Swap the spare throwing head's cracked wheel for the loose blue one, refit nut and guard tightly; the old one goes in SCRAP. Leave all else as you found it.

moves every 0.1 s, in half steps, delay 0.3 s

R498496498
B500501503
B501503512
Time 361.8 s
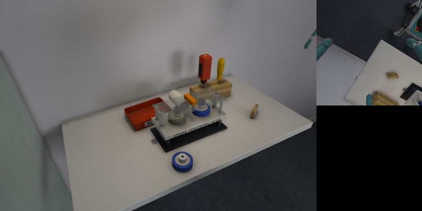C536 R658578432500600500410500456175t500404700i583548700m417548700e717494367

B502505524
R494498497 B502508535
B502510546
B503512555
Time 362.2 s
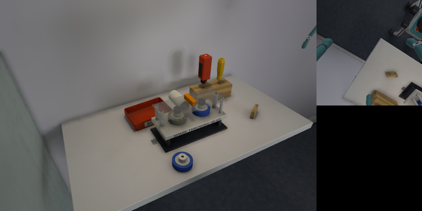C536 R652578434500600500412500453175t500404700i583548700m417548700e713494371

B504514563
B504516570
B504517575
B504517578
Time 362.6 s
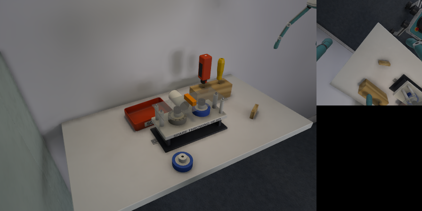C536 R623578439500600500420500440175t500404700i583548700m417548700e693494387

B504517579
B504517578
B504516576
B504515571
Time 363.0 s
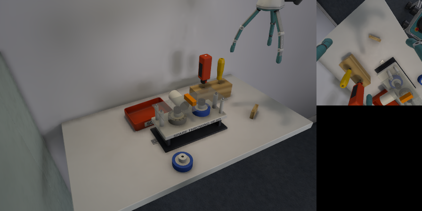C536 R580578439501600500436500423175t500404700i583548700m417548700e660494403

B504514565
B504513557
B503511547
B502508537
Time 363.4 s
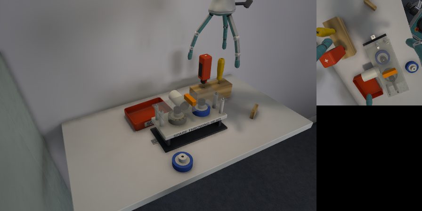C536 R541578429501600500454500411175t500404700i583548700m417548700e628494412

B501505526
B501503514
hold
hold
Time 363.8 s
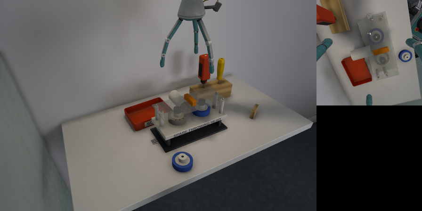C536 R521578420501600500465500406175t500404700i583548700m417548700e610494414

hold
hold
hold
hold
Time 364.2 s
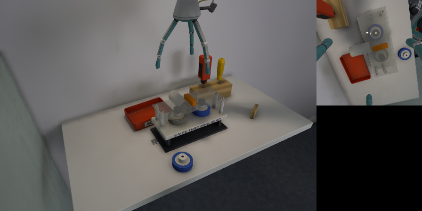C536 R520578420500600500465500406175t500404700i583548700m417548700e608495414

hold
hold
hold
hold
hold
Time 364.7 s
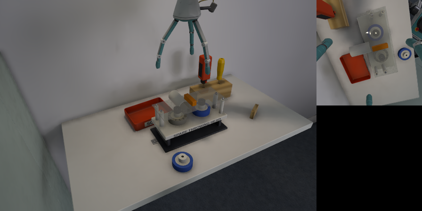C536 R520578420500600500465500406175t500404700i583548700m417548700e608494414

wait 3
R507498507500486500500t500503500i498499500m502499500
R513500518500470500500t500508500i493496500m507496500
R523504534500444500500t500512500i490494500m510494500
R532506545500424500500t500511500i490495500m510495500
R538508556500408500500t500511500i491495500m509495500
R542506561502400500500t500511500i491495500m509495500
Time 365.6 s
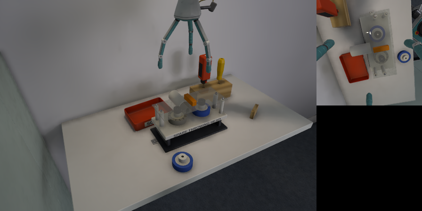C536 R522578423500600500480500402162t500413700i576544700m424544700e610497414

R543508563502396500500t500511500i491494500m509494500
R541508563502394500500t500511500i491494500m509494500e526560504
R541508565500394500500t500511500i490494500m510494500e520530499
R541506565502392500500t500511500i490495500m510495500e519504495
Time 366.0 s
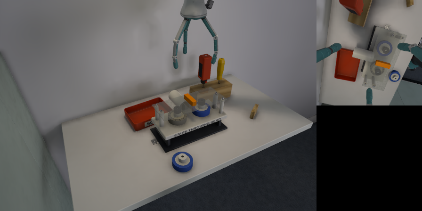C536 R528580433500600500534500406133t500428700i563537700m437537700e616508416

R543506565502392500500t500511500i490495500m510495500e519492493
R545506563502392500500t500511500i490494500m510494500
R543508563502394500500t500511500i490494500m510494500
R543508563502394500500t500511500i490494500m510494500
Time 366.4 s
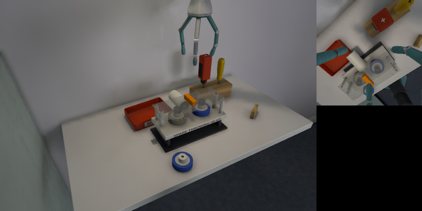C536 R535582445500600499583500444103t500443700i551529700m449530700e619511415

R540506560502400500500t500505499i493496499m507496499
R536504556502408500500t500520496i475486495m525486495
R530504543502426500500t500502500i498499500m502499500
R522502530502446500500t500496501
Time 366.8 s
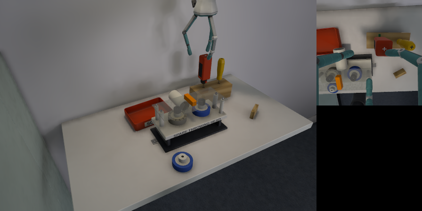C536 R542584456500600499600500501075t500456699i538522699m462522699e621509414

R514500516502470500500m489506502
R505498505500486498500
hold
R501498496
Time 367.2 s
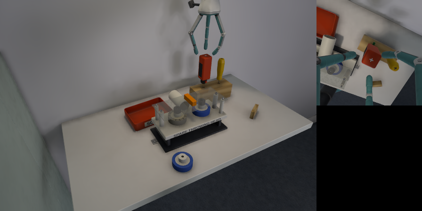C536 R546584463499600500593501536070t500458699i535521699m465521699e622509414

hold
hold
hold
hold
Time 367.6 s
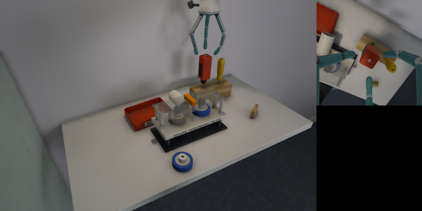C536 R546585463500600499592500538071t500458699i536521699m464521699e621510414

R501494494
R503492494
hold
hold
hold
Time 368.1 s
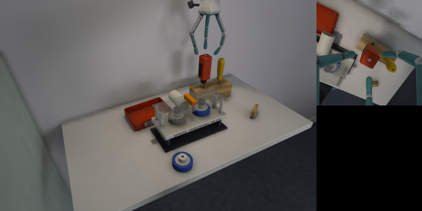C536 R546584463500600500593500538071t500458699i536521699m464521699e621510414

R503514496
R503534496
R503564496
R504586499
R504604499
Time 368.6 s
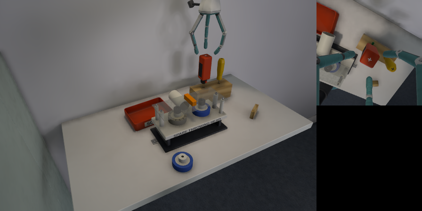C536 R546585463500600500593500538071t500458699i536521699m464521699e622510414

R505612497
R503616496
R503612496
R503598496
